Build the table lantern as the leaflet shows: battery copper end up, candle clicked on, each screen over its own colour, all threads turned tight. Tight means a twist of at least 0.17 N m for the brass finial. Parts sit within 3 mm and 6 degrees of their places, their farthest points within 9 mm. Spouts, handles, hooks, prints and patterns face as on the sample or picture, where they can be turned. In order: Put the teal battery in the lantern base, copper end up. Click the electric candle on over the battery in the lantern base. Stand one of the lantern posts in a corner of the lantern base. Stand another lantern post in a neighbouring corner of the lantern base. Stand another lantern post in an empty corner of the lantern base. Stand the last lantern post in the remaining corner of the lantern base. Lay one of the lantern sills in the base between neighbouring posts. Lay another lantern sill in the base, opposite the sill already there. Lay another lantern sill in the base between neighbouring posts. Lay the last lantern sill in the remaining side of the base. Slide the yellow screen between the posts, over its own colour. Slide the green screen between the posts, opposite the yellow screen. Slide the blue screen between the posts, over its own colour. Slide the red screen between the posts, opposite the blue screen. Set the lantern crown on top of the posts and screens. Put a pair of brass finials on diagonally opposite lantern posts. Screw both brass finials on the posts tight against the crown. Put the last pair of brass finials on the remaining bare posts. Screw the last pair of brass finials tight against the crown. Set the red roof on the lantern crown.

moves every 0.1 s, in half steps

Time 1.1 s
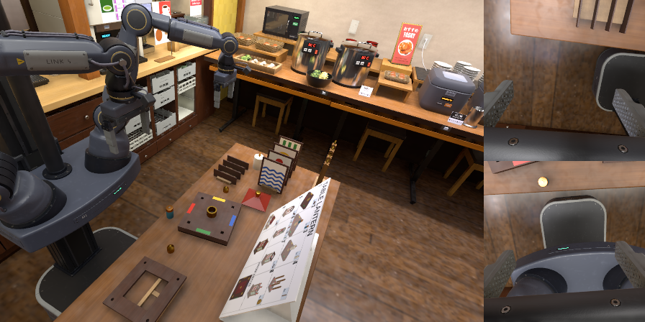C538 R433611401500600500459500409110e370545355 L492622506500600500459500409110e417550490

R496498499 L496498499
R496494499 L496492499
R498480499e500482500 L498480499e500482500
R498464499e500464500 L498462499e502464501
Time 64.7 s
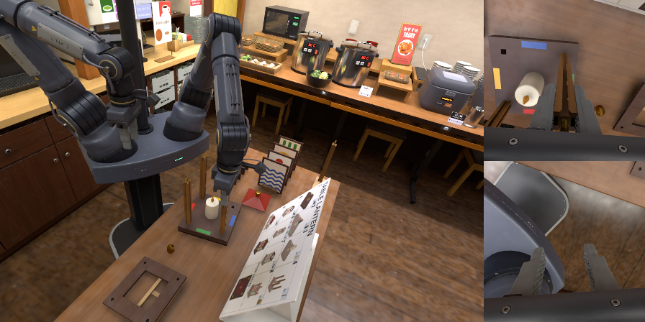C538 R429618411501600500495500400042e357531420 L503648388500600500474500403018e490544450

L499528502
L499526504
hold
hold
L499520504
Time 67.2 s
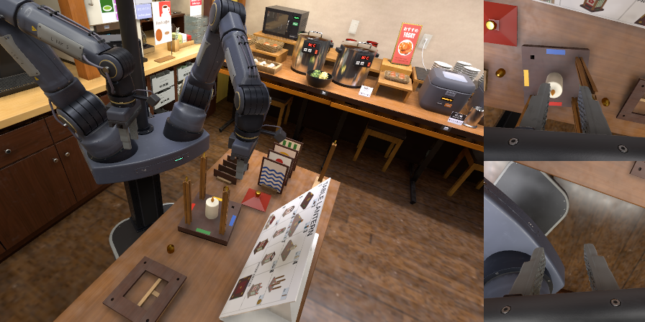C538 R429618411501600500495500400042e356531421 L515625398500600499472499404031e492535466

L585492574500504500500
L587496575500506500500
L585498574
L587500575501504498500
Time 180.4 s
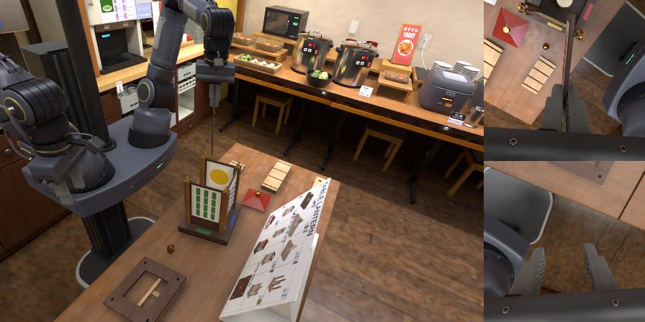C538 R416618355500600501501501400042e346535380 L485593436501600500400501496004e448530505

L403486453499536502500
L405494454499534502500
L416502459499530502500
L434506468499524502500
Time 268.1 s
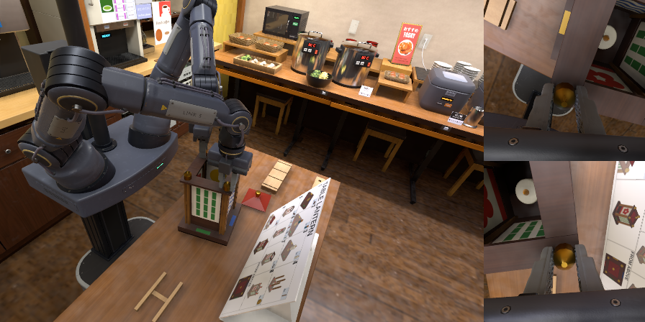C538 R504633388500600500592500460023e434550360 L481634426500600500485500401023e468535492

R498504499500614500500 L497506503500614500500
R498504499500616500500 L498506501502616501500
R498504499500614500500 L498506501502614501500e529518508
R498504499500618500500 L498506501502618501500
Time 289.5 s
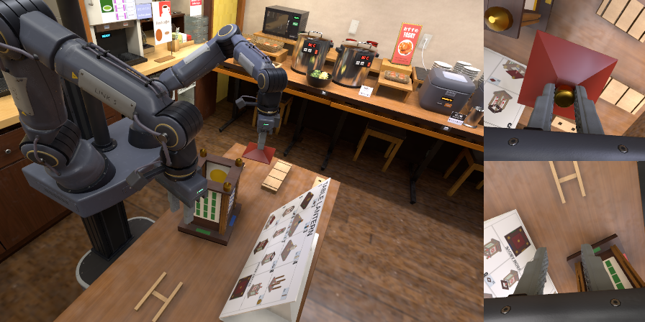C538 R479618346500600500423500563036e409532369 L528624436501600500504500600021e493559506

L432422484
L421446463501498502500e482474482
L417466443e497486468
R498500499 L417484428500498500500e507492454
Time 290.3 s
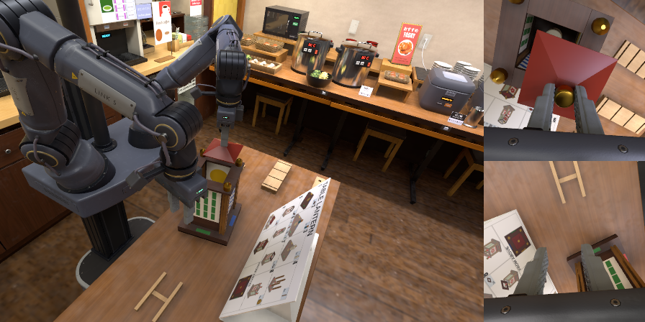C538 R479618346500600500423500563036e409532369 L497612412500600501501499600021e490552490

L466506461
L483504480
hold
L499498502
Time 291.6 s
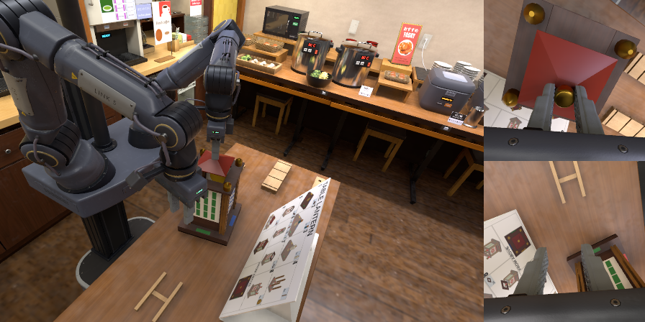C538 R479618346500600500423500563036e409532369 L492620407500600500499500600021e492554485

L498526501
L498524501
L498522501
L498518501
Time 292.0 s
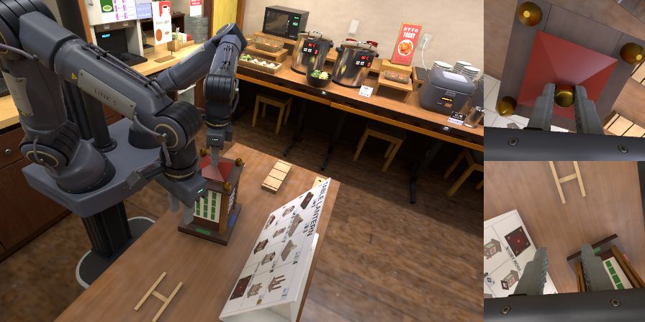C538 R479618346500600500423500563036e409532369 L492626407500600500499500600021e494556484

L498514501
hold
hold
L498502501500500500517
L498500501
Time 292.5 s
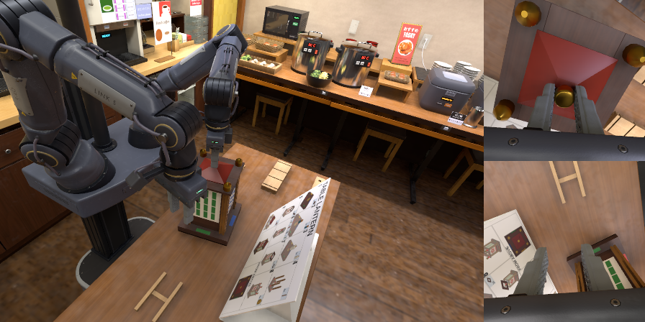C538 R479618346500600500423500563036e409532369 L492627407500600500499500600021e495557484

hold
hold
hold
L499494502
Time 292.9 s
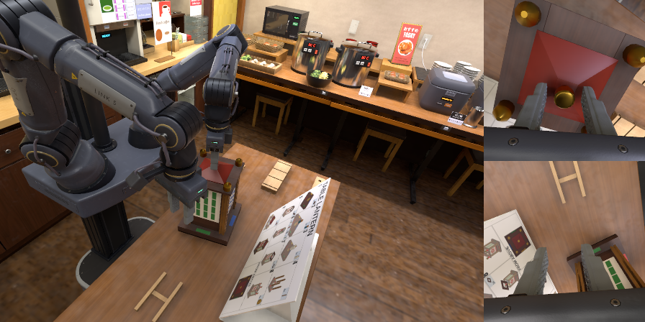C538 R479618346500600500423500563036e409532369 L492628407500600500499500600038e495557484

L499478502
L497462503500500500540
L490450514500500500540
L483444529500500500540
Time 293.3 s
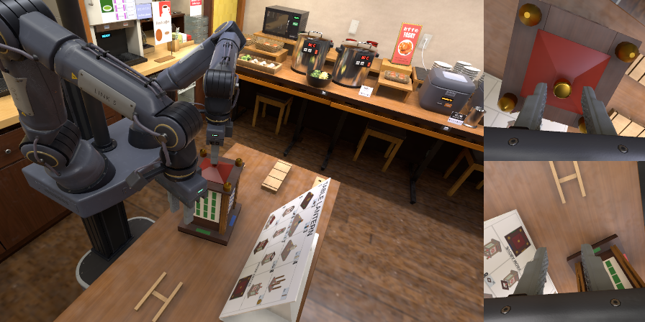C538 R479618346500600500423500563036e409532369 L492621408500600500499500600038e492554486

L472442554500500500540
L461442576500500500540
L456448587500500500528e434460583
L457456583
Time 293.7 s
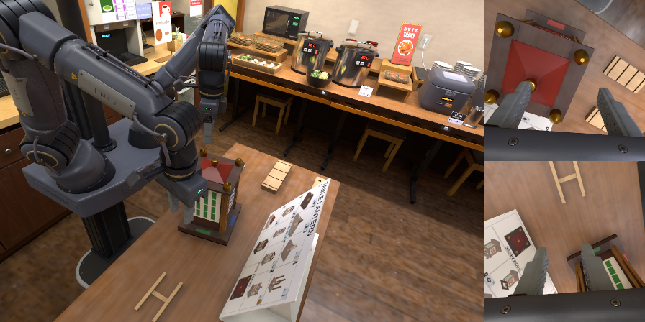C538 R479618346500600500423500563036e409532369 L485609422500600499499501600078e481545500

L466468567
L476478547
L487490523
hold
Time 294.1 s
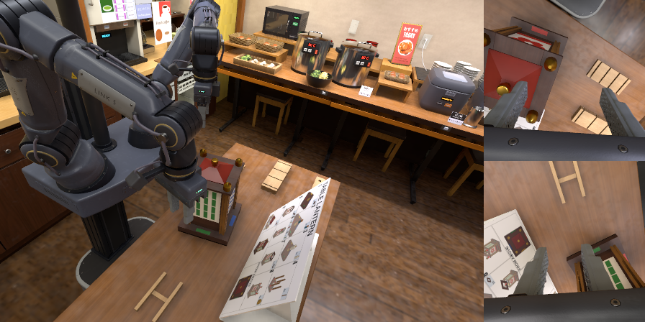C538 R479618346500600500423500563036e409532369 L480604432500600499499501600080e469540510

hold
hold
hold
hold
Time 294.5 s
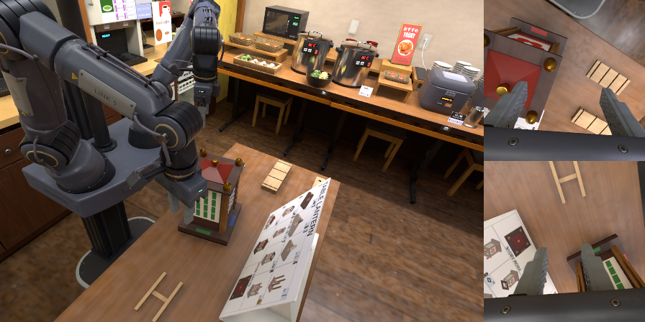C538 R479618346500600500423500563036e409532369 L480604432500600500499500600080e469540510

hold
hold
hold
hold
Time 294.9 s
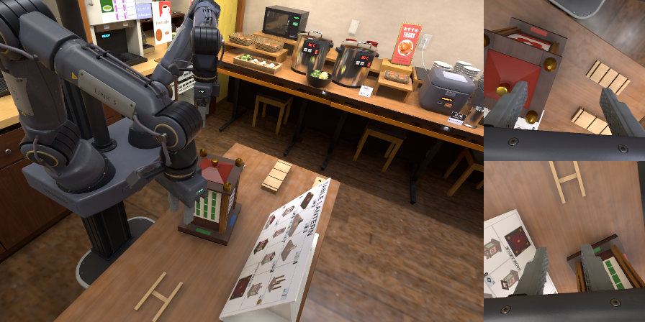C538 R479618346500600500423500563036e409532369 L480604432500600500499500600080e469540510

hold
hold
hold
hold
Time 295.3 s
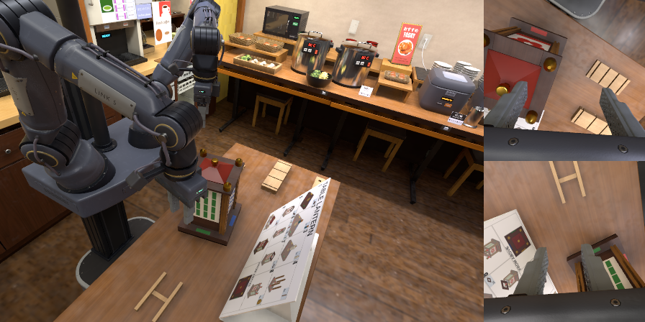C538 R479618346500600500423500563036e409532369 L480604432500600500499500600080e469540510

done
